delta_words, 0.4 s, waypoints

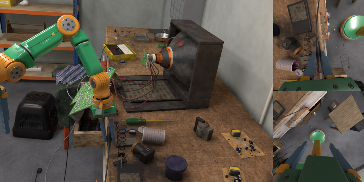R -306 416 514, 0 100 0, -63 0 -78, 80. L -47 641 833, 18 98 -3, -98 18 -5, 18. Camera 706, 4 47 88, 100 -8 0

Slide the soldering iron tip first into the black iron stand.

R left 1 tipaway 0 L left 14 up 52 away 12 cw 15 tipleft 2 close 18
